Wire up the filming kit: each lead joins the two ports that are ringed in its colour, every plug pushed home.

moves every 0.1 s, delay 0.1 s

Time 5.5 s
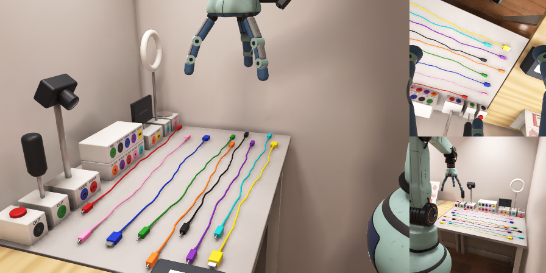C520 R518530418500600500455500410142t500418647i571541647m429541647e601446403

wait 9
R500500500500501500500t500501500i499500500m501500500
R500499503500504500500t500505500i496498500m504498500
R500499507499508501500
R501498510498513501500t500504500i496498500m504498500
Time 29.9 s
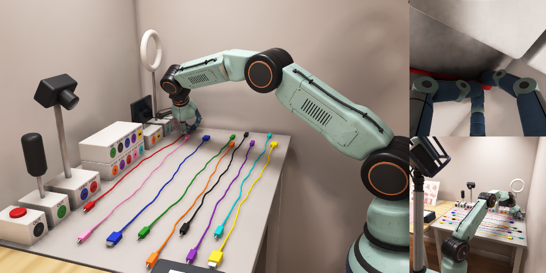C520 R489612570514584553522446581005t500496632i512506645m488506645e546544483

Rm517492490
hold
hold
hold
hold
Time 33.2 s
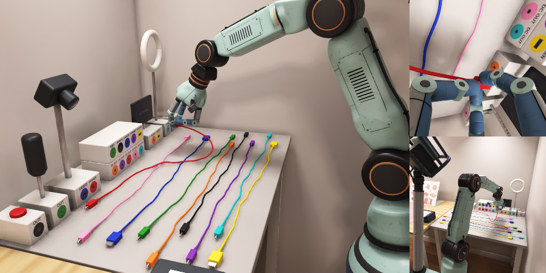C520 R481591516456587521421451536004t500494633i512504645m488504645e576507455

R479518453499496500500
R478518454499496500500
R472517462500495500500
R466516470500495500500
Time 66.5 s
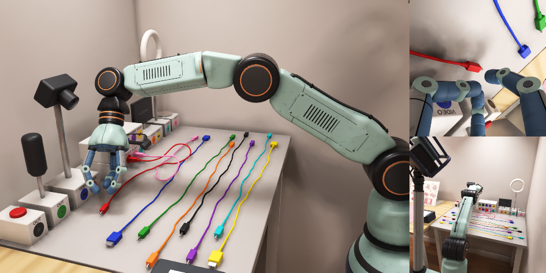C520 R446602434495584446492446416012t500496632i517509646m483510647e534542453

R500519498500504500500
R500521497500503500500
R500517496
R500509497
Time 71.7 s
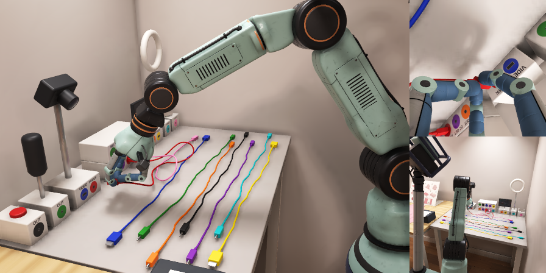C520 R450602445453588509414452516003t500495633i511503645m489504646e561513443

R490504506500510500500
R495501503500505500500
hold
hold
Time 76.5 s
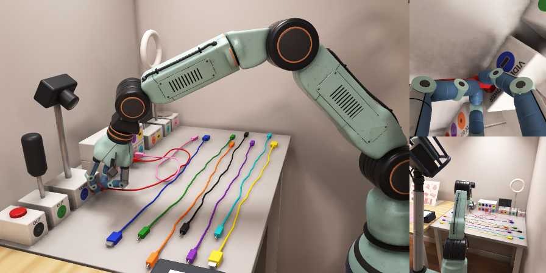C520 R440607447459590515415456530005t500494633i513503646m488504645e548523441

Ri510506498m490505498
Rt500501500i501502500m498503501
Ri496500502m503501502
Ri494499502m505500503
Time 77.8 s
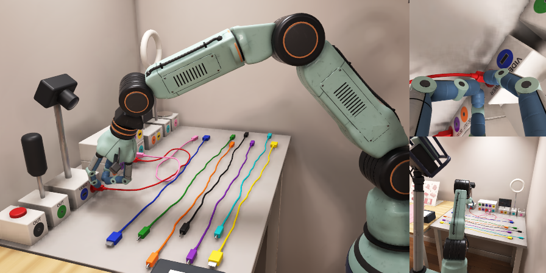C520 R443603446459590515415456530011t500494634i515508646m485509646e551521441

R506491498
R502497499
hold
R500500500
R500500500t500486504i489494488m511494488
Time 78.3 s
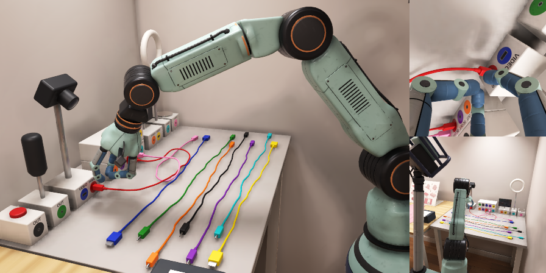C520 R445600445459590515415456530011t500494634i515508646m485509646e554518441

R501500498500496500500t500470503i488494486m512493486
R503499494500492500500
R505499491500488501500t500485499
R506498488500485501500
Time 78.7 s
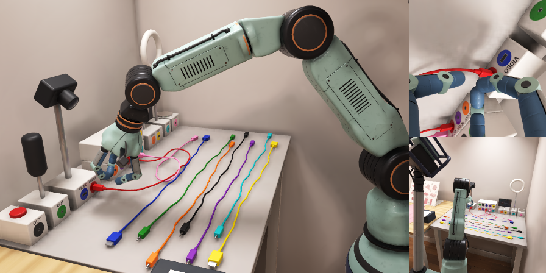C520 R446599444458590513414456525014t500469637i506502635m494503635e555517441

R507498488500484501500t500501497i497500498
R507498487500483501500t500504496
R507498487500483501500t500505497
R507499488499483501500
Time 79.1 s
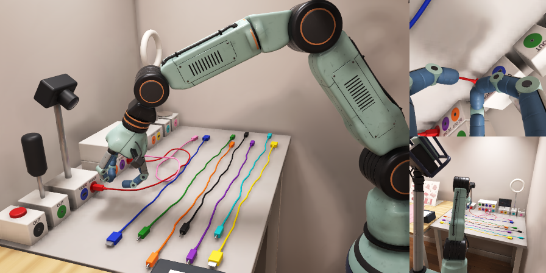C520 R449599438455589503411455504015t500467634i507502634m494503635e559514442

R506499488499483501500
R506498488500483501500t500501500
R505499487500483501500
R504500486499483501500t500499500
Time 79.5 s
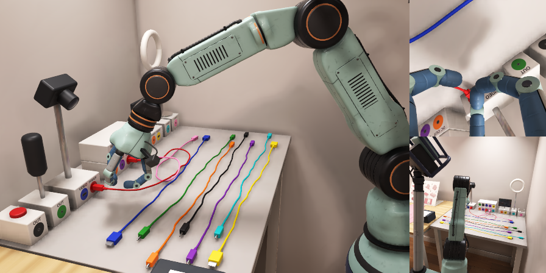C520 R452598433454588491414453482013t500471633i507502634m494503635e562513442

R503501486499483501500t500502499i490496492m510495492
R502501486499483501500t500501500i497500498m503499498
R502501486499482501500
R502501486499482501500m502501499
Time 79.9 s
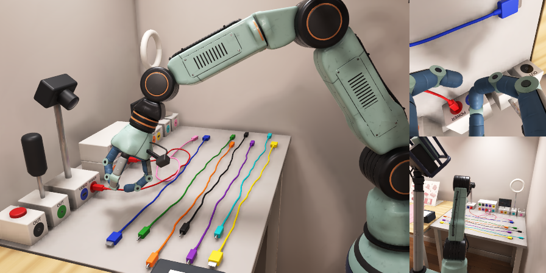C520 R453598426456587479422451461010t500472632i506501633m494501633e562513443

R502501486499483501500i498501499m502501499
R502501486499483501500
R502502487499483501500i498500499
R503504487499483501500t500499501i494498496m506497495
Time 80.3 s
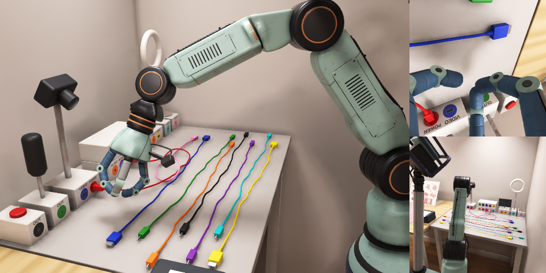C520 R454598420462586467435450443012t500472633i507502633m494502634e560514443

R503504487498483500500t500508496i484492485m517491484
R504503487498483500500t500518490i476487472m525487471
R504504487499483501500t500519488i475488469m526488468
R504504487499483501500t500500504i500507503m499507503
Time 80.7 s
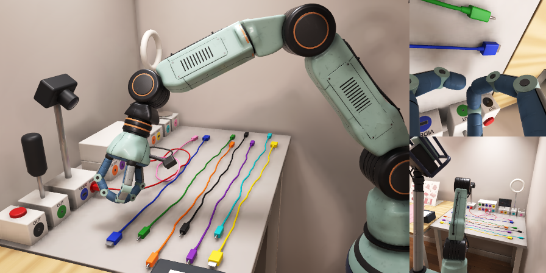C520 R456600414471585457452448429007t500480629i505495630m495495630e556517443

R504504487498483500500t500502505
R503504488498484500500t500503504i501508503m498508503
R502503490499488500500t500506502
R502503494500492500500t500506501i500501500
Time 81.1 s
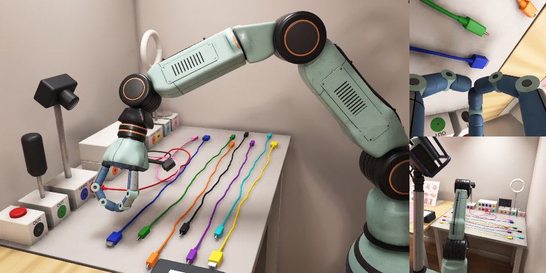C520 R458601408482584449471446421004t500484632i507501633m493501633e552520442

R501501497500496500500t500505500m501500500
Rt500505500i499500500
Rt500506500
hold
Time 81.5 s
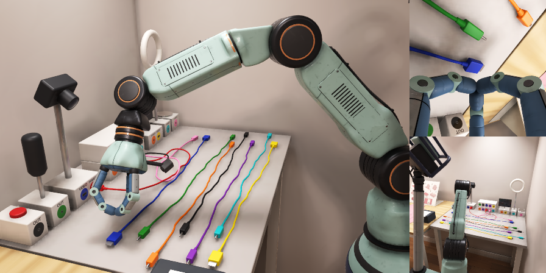C520 R458602406486584448477446419001t500490633i507502633m493503633e550522442

Rt500502498i496498503m504498503
Ri508505507m492505507
Ri509505508m491505508
Rt500502498i511506508m489506508
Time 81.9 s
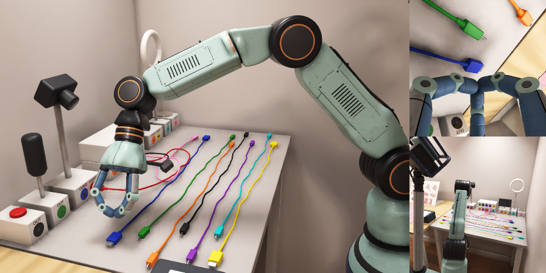C520 R458602406486584448477446419004t500492633i510505638m490505639e550522442

Ri508504506m492505506
Ri505503504m495503504
Rm498502502
hold
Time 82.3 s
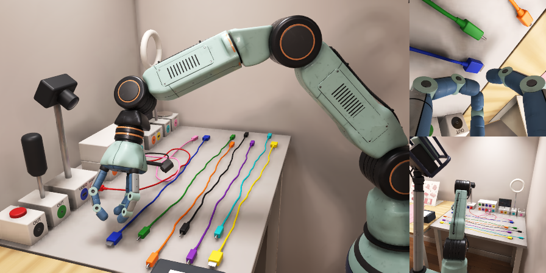C520 R458602406486584448477446419018t500494632i519510646m480511646e550522442

Ri500501501
hold
hold
R501507499500501500500
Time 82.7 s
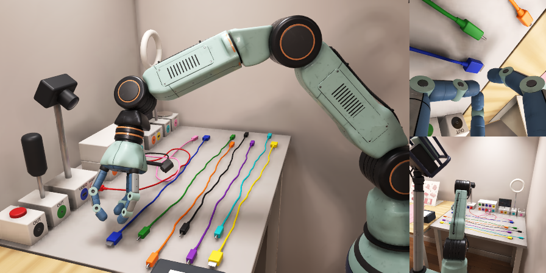C520 R458602406486584448477446419019t500494632i520511647m480511647e550522442

R501514499
R501520498500502500500
R500522498
R500517497
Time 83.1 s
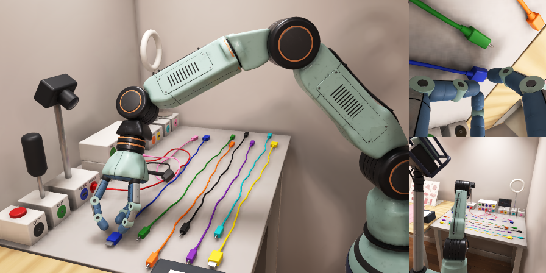C520 R459609406485584448475446419019t500494632i520512647m480511647e549523442

R499509497
hold
R499501499
hold
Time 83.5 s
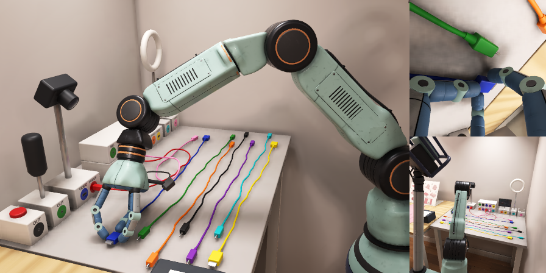C520 R458612405485584448475446420018t500495631i520512647m480511647e548524441

R500501499
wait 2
Ri491495500m508495500
Ri485491496m515491496
Ri484490494m516491495
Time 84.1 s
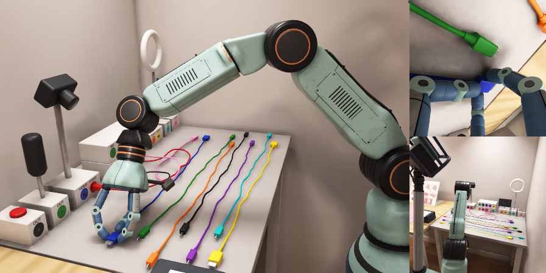C520 R458612405485584448475446419014t500495630i517510647m483510647e548524441

Ri482490491m518490491
Rm518491491
R500502500500500500500
Ri483493492
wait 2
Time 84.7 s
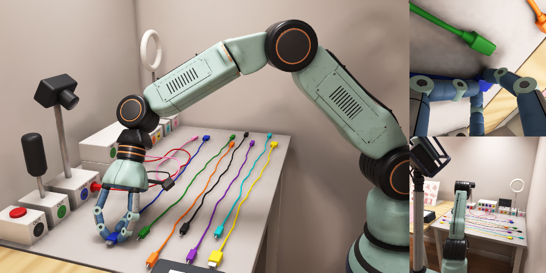C520 R458612404484584448476446420012t500493631i516507648m484507647e548524441

R501498502500504500500
R501493503500509500500
R502486503501513500500
R502481503501516500500
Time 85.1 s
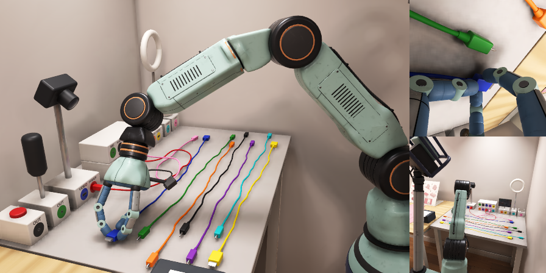C520 R459610405480584450468446422012t500492632i516506648m484506647e550522441

R501482504501518499500
R500485505501519499500
R499488505501519499500
R498490505501519500500
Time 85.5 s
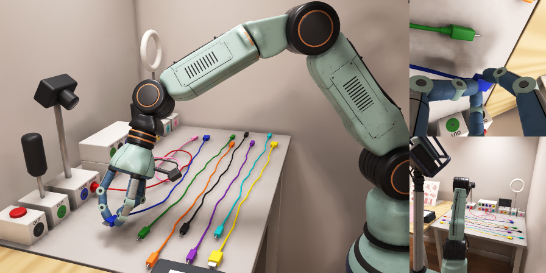C520 R459603407468585458448447433012t500492632i516506648m484506647e558516441

R497492506501519500500
R497492506500518500500
R497492505500518499500
R497492505501519499500
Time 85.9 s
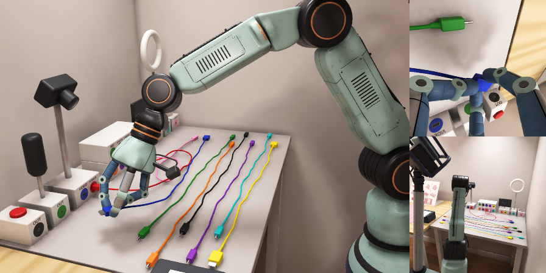C520 R457599410458585469431448449012t500492632i516506648m485506647e563512440

R497492505501519499500
R497492505501519500500
R497492506501519500500
R497492505500519499500
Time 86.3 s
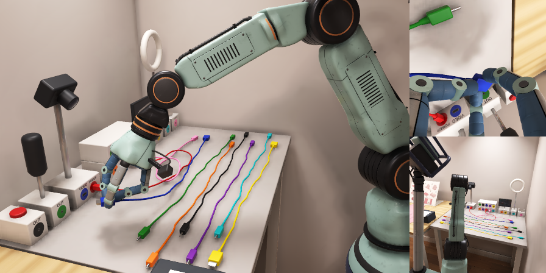C520 R456596413452586483419449470012t500492632i516506648m485506647e565511439

R497492506500519499500
R497492505500519499500
R497492505500519500500
R497493506500519499500
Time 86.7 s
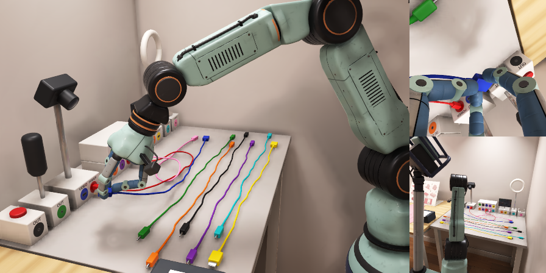C520 R454592415451587496413450494012t500492632i516506648m485506647e566510438

R497492508500519499500
R498495512500518499500
R497509522500514500500
R493523532500510500500
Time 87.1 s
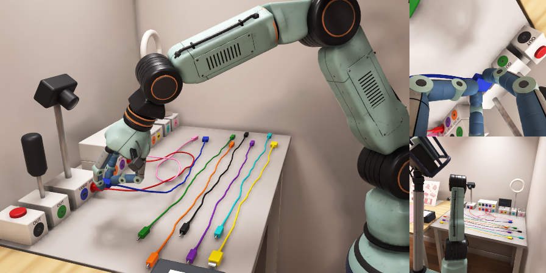C520 R453590420452587509414451517012t500492632i516506648m485506647e564511436

R484529535500507500500
R477528533500505500500
R478520526500504500500
R484510517
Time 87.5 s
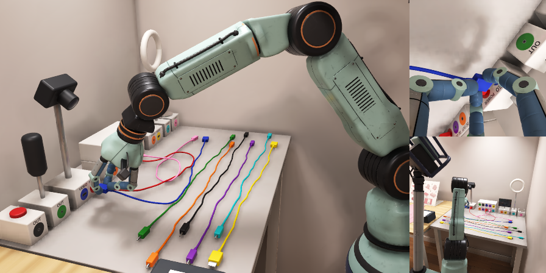C520 R446602435454588514416452525012t500492632i516506648m485506647e557516438

R492503508501501500500
hold
hold
R500500500
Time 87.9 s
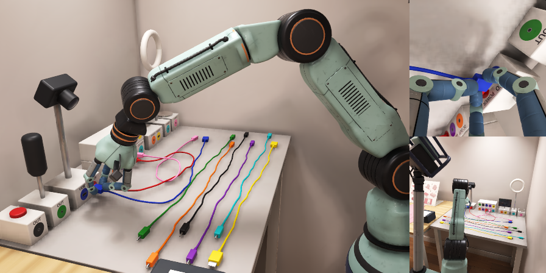C520 R443603438454588515416452527012t500492632i516506648m485506647e553519439

R500501500
R498503499499500497500
R496506498498500495500
R495508498498500494500
R495507498498500494500
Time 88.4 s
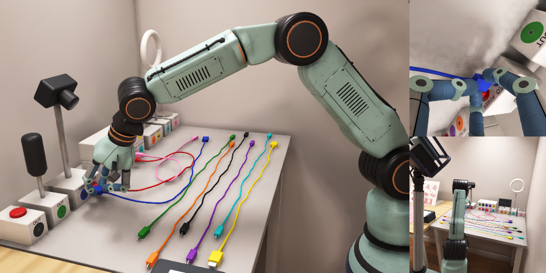C520 R442605437458589514415455527012t500492632i516506648m485506647e551521439

R495504499498500496500
R495503500498500497500
R495501501
R495501501500500500500
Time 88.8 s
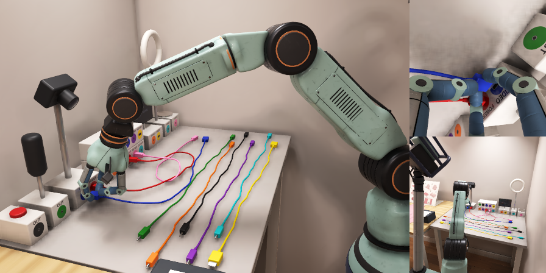C520 R440607437464593511412462528012t500492632i516506648m485506647e546525438

R495500501
R495499502
R495499502
R495500502
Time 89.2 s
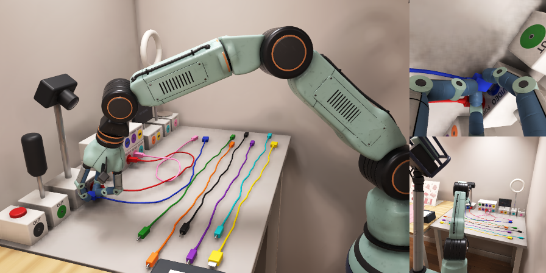C520 R438607437464593511412462528012t500491633i516506648m485506647e544527438

R496500501
hold
hold
R495500502
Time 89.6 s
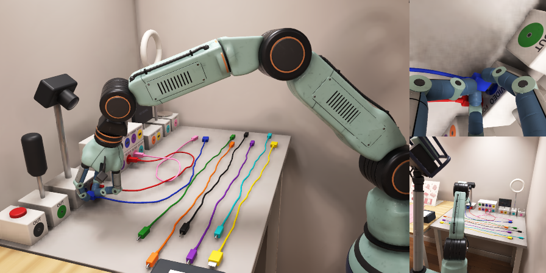C520 R437607438464593511412463528013t500490633i516505647m484505647e544528438

R493499503m517495492
R493499503
R493499503
hold
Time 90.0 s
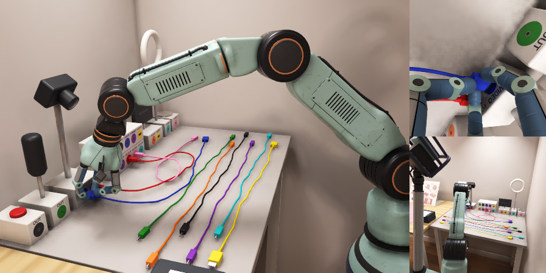C520 R437607438465593511412463528013t500489633i516503647m485503647e543528438

R494500502
hold
hold
R496499502
R495499502
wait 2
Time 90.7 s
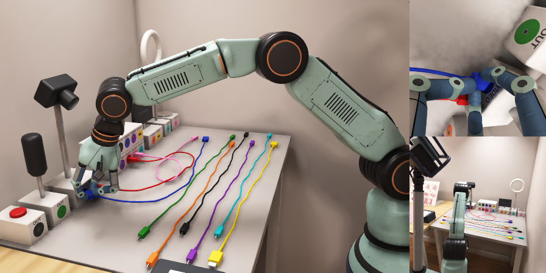C520 R436606438465593511411463528013t500489633i516503647m485503647e542529438

R499500500
R503501499
hold
hold
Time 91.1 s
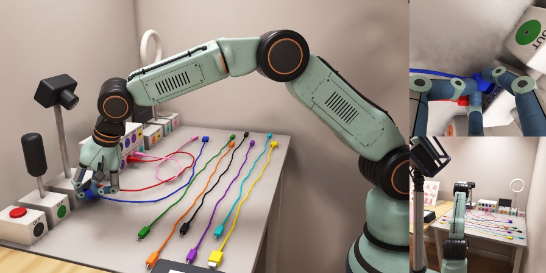C520 R436607438464593511412462528012t500491633i516505648m485505647e543528438

R501500500
hold
Rt500499500i504502500m496502500
Ri507504500m490506500
Ri509505500m489506499
Rt500501500i506503500m491505500
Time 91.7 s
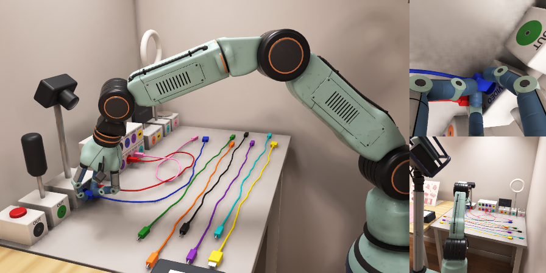C520 R437607438464593511412462528017t500491633i519507648m482507647e543528438

Rt500501500i500501500m497502500
Ri496499500m500500502
Rm504498503
Rm508496502
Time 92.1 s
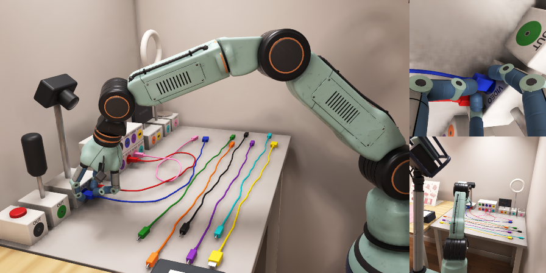C520 R437607438464593511412462528023t500491633i523509648m477510647e544528438

Ri498499500m508495501
Ri499500500m504498499
Ri499501499m499502498
Rm492507498
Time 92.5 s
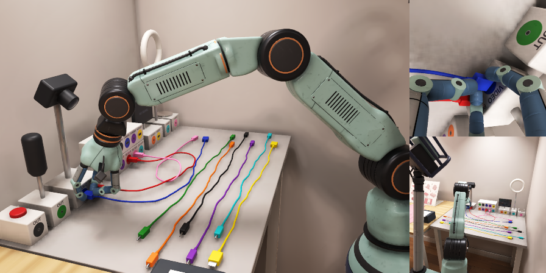C520 R437607438464593511412462528016t500491633i520508648m483507649e544528438

Rm492508498
R501499500m496503499
R505493498i501501500m500501499
R509487497m503499500
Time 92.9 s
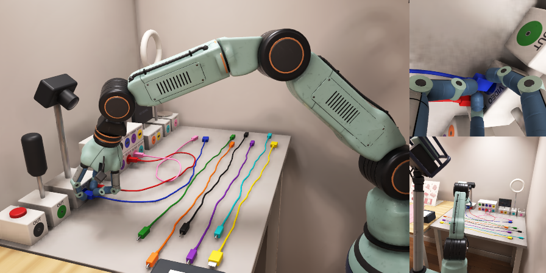C520 R437607438464593511412462528021t500491633i519509647m478512646e544528438

R512484496
R511485496i500501500
R507490498i500501500
Ri500501500
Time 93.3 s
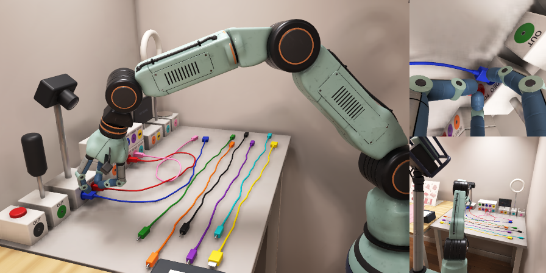C520 R441601436464592511412462528020t500491633i520510647m480511646e548523438

R500500500i500501500
Rm500501500
R500500499500499500500t500488504i511507497m489507498
R504499497500497500500t500474503i514508494m486509494
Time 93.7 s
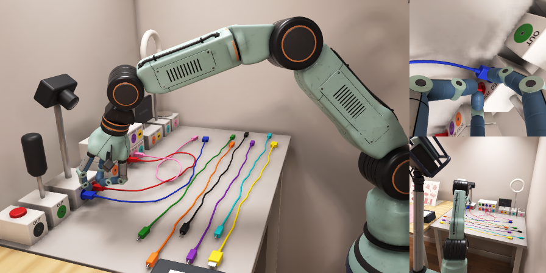C520 R442600436464593511412462528020t500491633i520511647m480511646e549522438

R509499494500493501500m487507495
R515498489500488501500i506504495m494503495
R518498486501485501500i500500495m500500495
R520498485500485502500i497499494m503499494
